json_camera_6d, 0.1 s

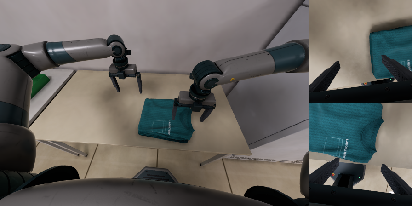R 166 74 535, 2 62 79, 99 7 -8, 128. L -152 -77 651, 3 61 79, 99 6 -9, 128. Base. Head 5 52. Camera 711, 0 -61 -79
{"right": {"position": [0.166, 0.074, 0.535], "rotation": [0.105, -0.785, 0.610, 0.994, 0.069, -0.082], "gripper": 0.128}, "left": {"position": [-0.152, -0.077, 0.651], "rotation": [0.104, -0.788, 0.607, 0.994, 0.063, -0.089], "gripper": 0.128}, "base": [0.000, 0.000, 0.000], "head": [0.088, 0.908]}

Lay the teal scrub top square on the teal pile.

{"right": {"position": [0.221, 0.072, 0.523], "rotation": [0.105, -0.784, 0.612, 0.994, 0.074, -0.075], "gripper": 0.128}, "left": {"position": [-0.166, -0.075, 0.637], "rotation": [0.105, -0.785, 0.611, 0.994, 0.074, -0.075], "gripper": 0.128}, "base": [0.000, 0.000, 0.000], "head": [0.088, 0.908]}
